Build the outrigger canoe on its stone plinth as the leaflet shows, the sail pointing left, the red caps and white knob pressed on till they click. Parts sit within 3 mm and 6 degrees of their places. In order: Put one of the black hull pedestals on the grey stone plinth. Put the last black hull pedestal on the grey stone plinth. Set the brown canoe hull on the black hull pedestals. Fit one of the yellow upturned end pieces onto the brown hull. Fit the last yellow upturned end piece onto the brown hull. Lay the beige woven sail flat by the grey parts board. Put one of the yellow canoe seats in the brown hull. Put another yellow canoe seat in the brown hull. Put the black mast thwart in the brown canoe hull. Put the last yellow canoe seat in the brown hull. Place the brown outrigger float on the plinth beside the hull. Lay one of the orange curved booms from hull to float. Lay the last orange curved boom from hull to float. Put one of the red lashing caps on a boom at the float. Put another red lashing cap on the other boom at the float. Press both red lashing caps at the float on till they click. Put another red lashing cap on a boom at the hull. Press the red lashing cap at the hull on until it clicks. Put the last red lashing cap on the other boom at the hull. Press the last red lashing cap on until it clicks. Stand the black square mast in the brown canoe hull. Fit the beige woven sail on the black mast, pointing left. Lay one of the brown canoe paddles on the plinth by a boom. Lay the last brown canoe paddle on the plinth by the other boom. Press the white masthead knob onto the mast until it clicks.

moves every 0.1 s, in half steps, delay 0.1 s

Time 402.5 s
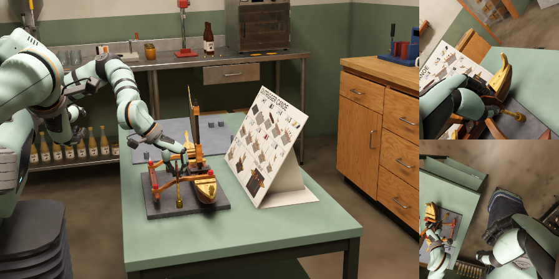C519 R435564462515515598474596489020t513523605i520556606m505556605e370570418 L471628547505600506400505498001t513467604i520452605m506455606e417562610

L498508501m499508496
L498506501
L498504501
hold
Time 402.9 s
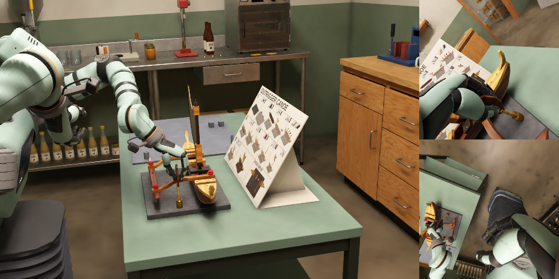C519 R435564462515515598473596489020t513523605i520556606m505556605e370570418 L471630547504600506400505498001t513467604i520452605m506455606e418563610

hold
Lt500495498i500502499m499504498
Lt499500500i500501500m500501500
Lt500501500i500499500m500499500
Lt500501500i500498500m500498500
Lt500501500i500497500m500497500
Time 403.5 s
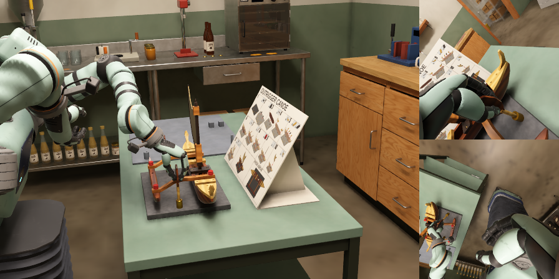C519 R435564462515515598473596489020t513523605i520556606m505556605e370570418 L471631547504600506400505498003t513469605i520452605m506455606e418564610

Lt500502500i500497500m500497500
Lt500505500i500495501m500493500
Li500497500
Li500499500m499496499
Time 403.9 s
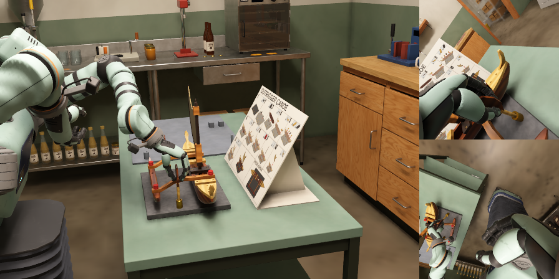C519 R435564462515515598473596489020t513523605i520556606m505556605e370570418 L471631547504600506400505498009t513471605i520448605m506450606e418564610

Lm499499499
L498488501
L498472501
L495454511t500506500i500495500m500495500
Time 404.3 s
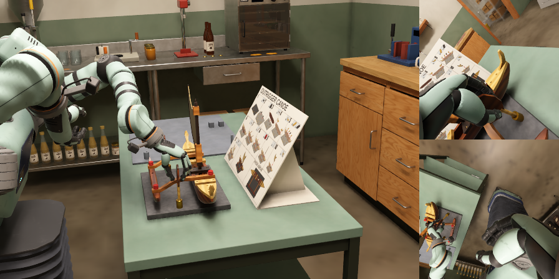C519 R435564462515515598473596489020t513523605i520556606m505556605e370570418 L471629547504600506400505498015t513474605i520447605m505447605e417562610

L490436526500496500500t500508500i500493500m500493500
L481440551498490499500
L472460579498486499500
L469476597500486500500
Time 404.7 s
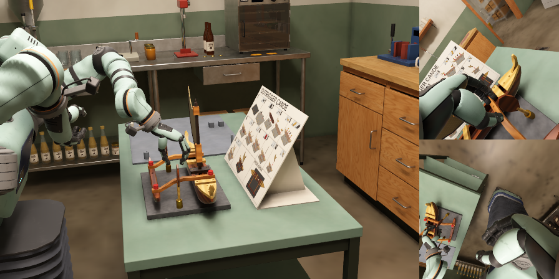C519 R435564462515515598473596489020t513523605i520556606m505556605e370570418 L469619553505600505400505494027t513481605i520441605m505441605e413557616

L467484605499484502500m500499500
L467488605499484502500
L467492605499484502500
L467492603499482502500
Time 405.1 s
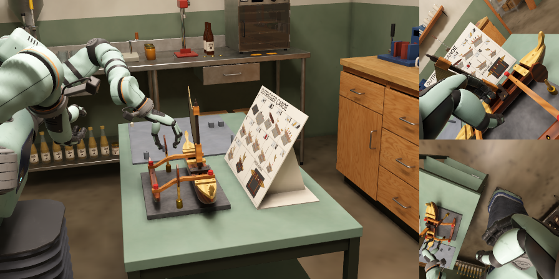C519 R435564462515515598473596489020t513523605i520556606m505556605e370570418 L461615577505600505402505482030t513482605i520440605m505439605e401552638

L467494605500482500500
L465496604502484501500
L464496606499484502500
L466496607499484502500
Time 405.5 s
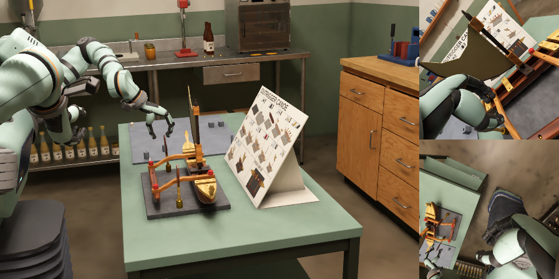C519 R435564462515515598473596489020t513523605i520556606m505556605e370570418 L455614597504600504404505471030t513482605i520440605m505439605e391553650

L467498605499482502500
L467498605499482502500
L467498605502484501500
L467498605502484501500
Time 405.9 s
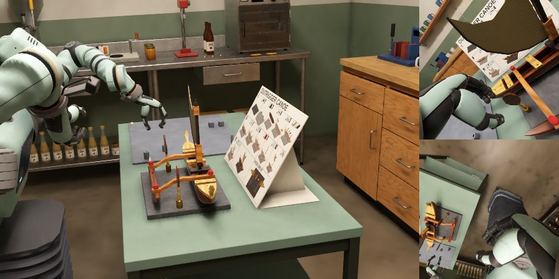C519 R435564462515515598473596489020t513523605i520556606m505556605e370570418 L447614619503600503409504459030t513482605i520440605m505439605e374559664

L467498605499484502500
L467498605499484502500
L467498605500482500500
L467496605500482500500
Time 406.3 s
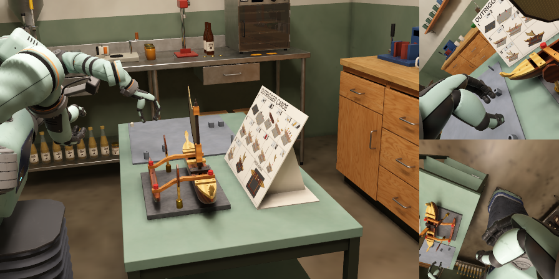C519 R435564462515515598474596489020t513523605i520556606m505556605e370570418 L440614642502600503414504449030t513482605i520440605m505439605e357567672

L465496602500484500500
L465498602500484500500
L467498603502484501500
L467498603502484501500
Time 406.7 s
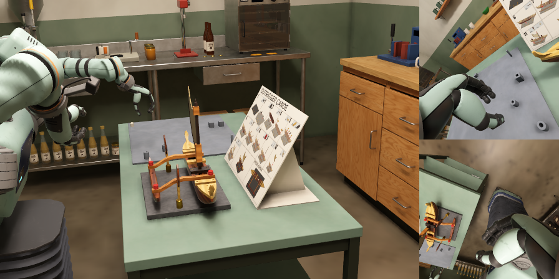C519 R435564463515515598474596489020t513523605i520556606m505556605e370570418 L432614668502600502422503437030t513482605i520440605m505439605e339575674

L468498601500484500500e466522500
L468498601500484500500e475522501
L468500601500482500500
L466500600500482500500
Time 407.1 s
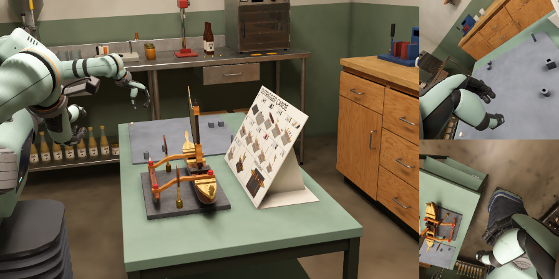C519 R435564463515515598474596489020t513523605i520556606m505556605e370570418 L424614690502600502430503428030t513482605i520440605m505439605e332579674

L465502602500484500500
L468504601502484501500
L468504601502484501500
L468506601500484500500e512498502
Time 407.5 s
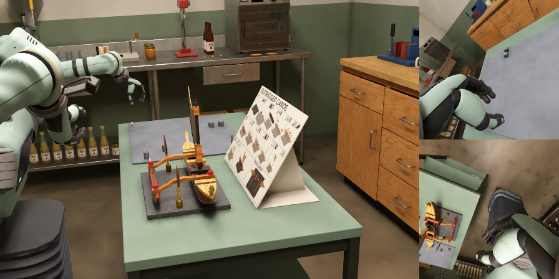C519 R435564463515515598474596489020t513523605i520556606m505556605e370570418 L418615710501600501439502421030t513482605i520440605m505439605e330580674

L468510599500484500500e520498504
L468514599502484501500e528492504
L469518597502484501500
L471528596502484501500
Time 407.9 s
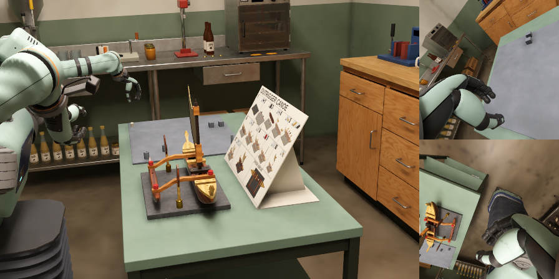C519 R435564463515515598474596489020t513523605i520556606m505556605e370570418 L410618733501600500449500414030t513482605i520440605m505439605e334579674

L472534594502484501500
L474546586502482501500
L478562575502482499500
L483570556502486499500e569534508
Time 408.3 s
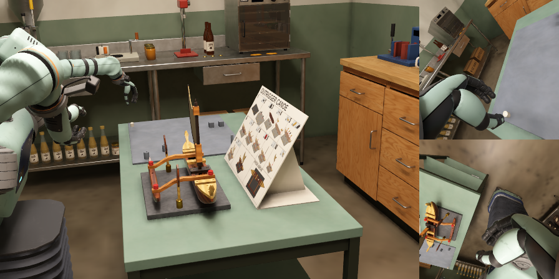C519 R435564463515515598474596489020t513523605i520556606m505556605e370570418 L403627753500600499460499408030t513482605i520440605m505439605e347576675

L492572533502488501500
L495566515502490501500
L499546504
L501524498
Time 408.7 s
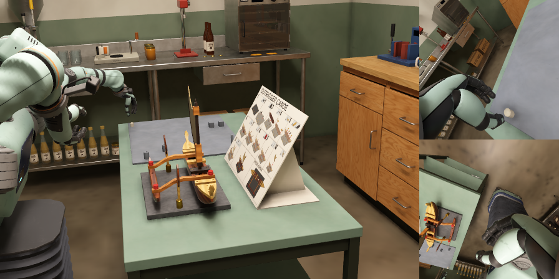C519 R435564463515515598474596489020t513523605i520556606m505556605e370570418 L401642762500600500469500405030t513482605i520440605m505439605e358584677

L501508496
L499500498
hold
hold
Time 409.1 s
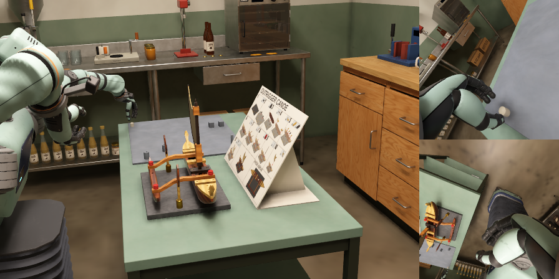C519 R435564463515515598474596489020t513523605i520556606m505556605e370570418 L401646762500600500469500405030t513482605i520440605m505439605e359585677

hold
hold
L500496494
hold
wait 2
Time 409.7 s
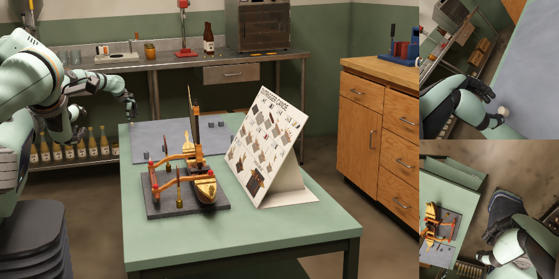C519 R435564463515515598474596489020t513523605i520556606m505556605e370570418 L401646761500600500469500405030t513482605i520440605m505439605e358585677

L497510497
L496522499
L496524499
L496522499
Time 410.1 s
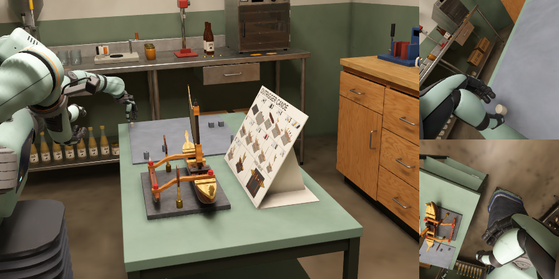C519 R435564463515515598474596489020t513523605i520556606m505556605e370570418 L401649761500600500469500405030t513482605i520440605m505439605e359586677

L499516498
L499508498
L499502498
hold
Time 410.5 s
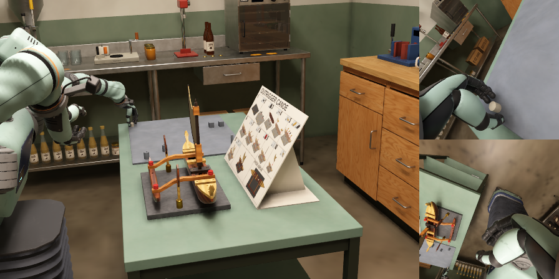C519 R435564463515515598474596489020t513523605i520556606m505556605e370570418 L401653761500600500469500405030t513482605i520440605m505439605e360588677

hold
Lt500497500i500502500m500502500
Lt500494500i500504500m500505500
Li500504500
Lt500495500i500504500m500505500
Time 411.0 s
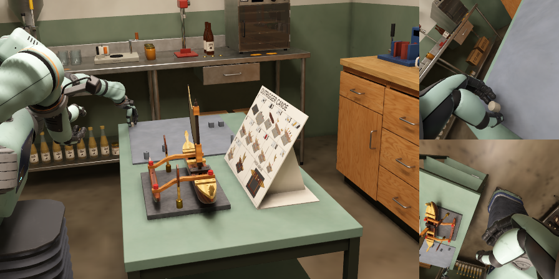C519 R435564463515515598474596489020t513523605i520556606m505556605e370570418 L401653761500600500469500405023t513478605i520443605m505442605e360588677

Lt500496500i500504500m500505500
Lt500496500i500504500m500505500
Lt500496500i500504500m500505500
Lt500495500i500504500m500505500
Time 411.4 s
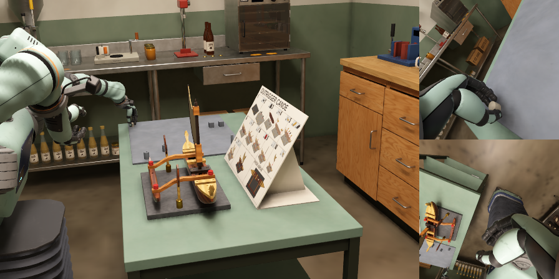C519 R435564463515515598474596489020t513523605i520556606m505556605e370570418 L401653761500600500469500405013t513473605i520447605m505448605e360588677

Lt500500499i500504500m500501500
Lt500500499i500505500m500499499
Lt500496499i499500500m500502499
Lt501491498i499501499m500504499
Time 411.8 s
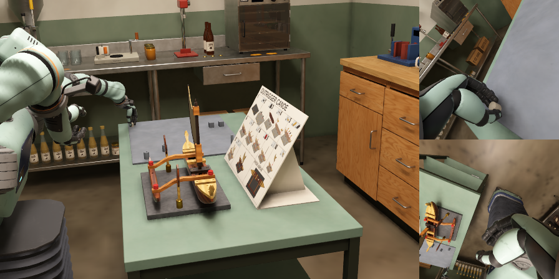C519 R435564463515515598474596489020t513523605i520556606m505556605e370570418 L401653761500600500469500405011t513474604i521451606m505449605e360588677

Lt501489498i499501499m500505499
Lt501492498i499503499
Lt500492498
L498492499i499504499m499505498
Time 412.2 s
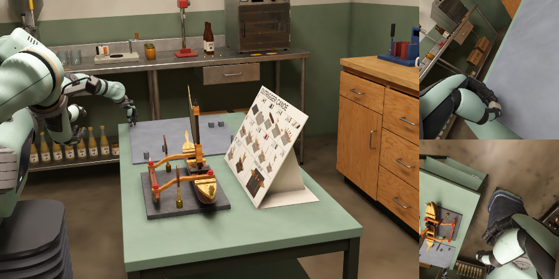C519 R435564463515515598474596489020t513523605i520556606m505556605e370570418 L401653761500600500469500405009t513471605i520450605m506449606e360588677

L498484499
L499478498
L499476498m500505498
L499476498
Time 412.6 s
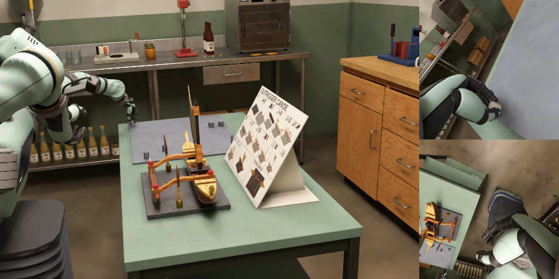C519 R435564463515515598474596489020t513523605i520556606m505556605e370570418 L401650761500600500469500405009t513471605i520450605m505450606e359586677

L497478497
L499484498
Lt500491497
Lm500506497
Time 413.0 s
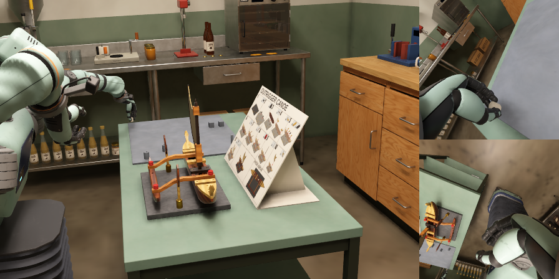C519 R435564463515515598474596489020t513523605i520556606m505556605e370570418 L401647761500600500469500405009t513471605i520450605m505450606e358585677

hold
L499494498
L500476487500504500500
L502456473500506500500t500492498m500505498
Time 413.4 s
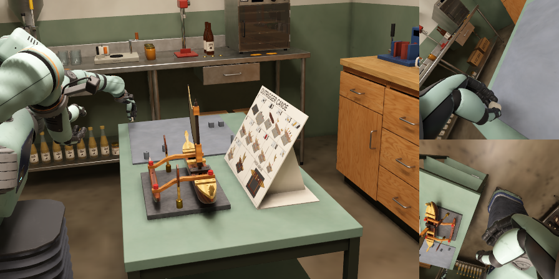C519 R435564463515515598473596489020t513523605i520556606m505556605e370570418 L401646761500600500469500405009t513471604i520450605m505450605e358585677

L506438454498510499500t500493498i500503499
L509428434498514499500
L513428422499514498500m499504498
L514430419499514498500i499502499
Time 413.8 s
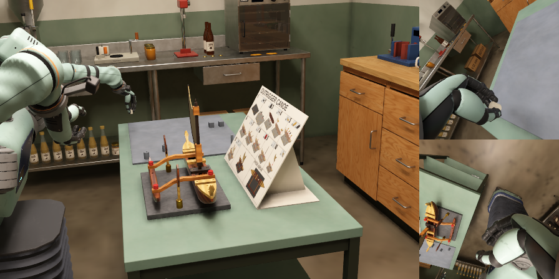C519 R435564463515515598474596489020t513523605i520556606m505556605e370570418 L403633750500600500461500408009t513472605i520450605m506450605e345578676

L516434417500514500500
L517438415498514501500t500493498
L520442412498516501500
L521444410498516499500
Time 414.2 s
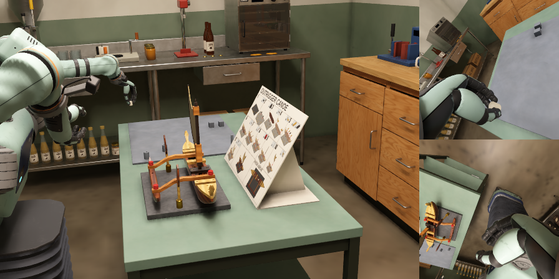C519 R435564463515515598473596489020t513523605i520556606m505556605e370570418 L408618729501600501450501414009t513472605i520450605m505450605e331577673

L521448410498514499500
L523452409496514501500t499494498
L526456407496516501500
L528458406498516499500e510500503
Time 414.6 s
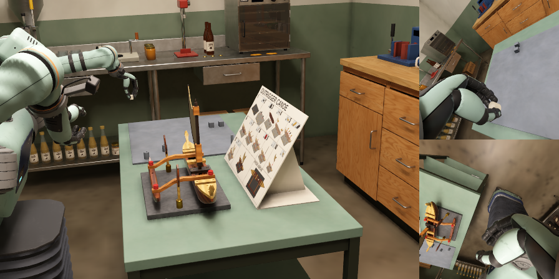C519 R435564463515515598474596489020t513523605i520556606m505556605e370570418 L413609712501600500442501419009t513472605i520450605m505450605e328577672

L529462404498514499500e517500505
L531464405498514501500
L533466405498516501500
L535468404498516501500
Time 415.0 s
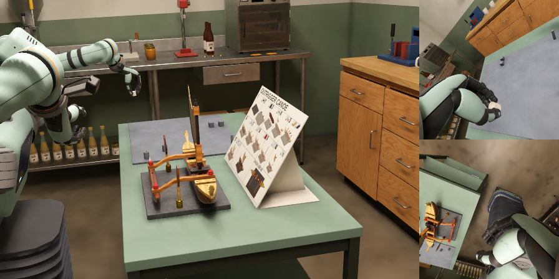C519 R435564463515515598474596489020t513523605i520556606m505556605e370570418 L420601692502600501434502425009t512472604i520450605m505450605e330576673

L535468404498514499500
L535470404498514499500
L536470406498516501500
L538470407498516501500
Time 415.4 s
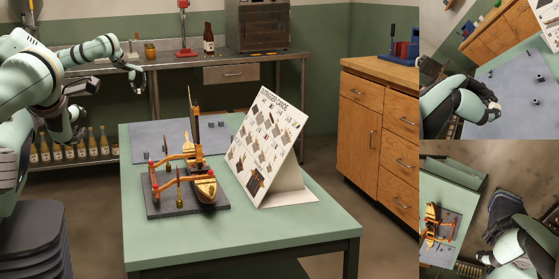C519 R435564463515515598473596489020t513523605i520556606m505556605e370570418 L429594671502600500426502433009t512472604i520450605m505450605e339573674

L540470408498514499500
L542470408499514498500
L542472410499516498500
L542472410498516499500e570468477
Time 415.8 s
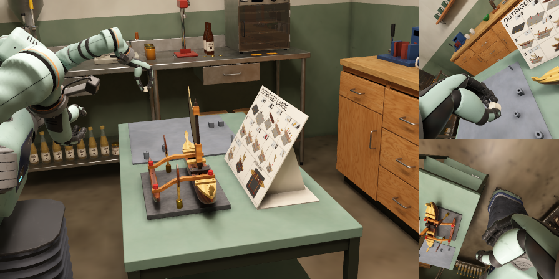C519 R435564463515515598473596489020t513523605i520556606m505556605e370570418 L439588651502600500419502442009t512472604i520450605m505450605e354568673

L543472411498514499500e572464469
L545472411501514498500
L547474414501514498500
L549474414499514498500
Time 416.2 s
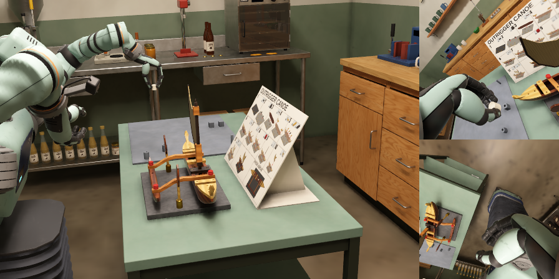C519 R435564462515515598474596489020t513523605i520556606m505556605e370569418 L449583631502600500413502451009t512472604i520450605m505450605e369561667

L549476414499514498500
L551478415499516498500
L552480415499516498500
L552482415501514498500
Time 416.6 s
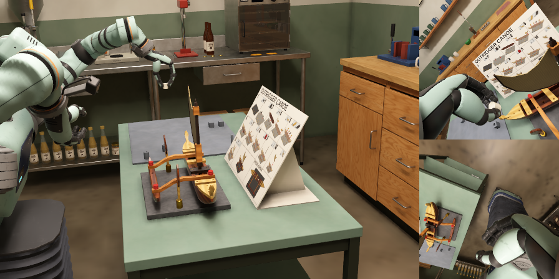C519 R435564462515515598473596489020t513523605i520556606m505556605e370569418 L461578612502600499408502461009t512472604i520450605m505450605e385556656

L554484416501514498500
L558486417499514498500
L560490420499514496500
L556492423499514496500
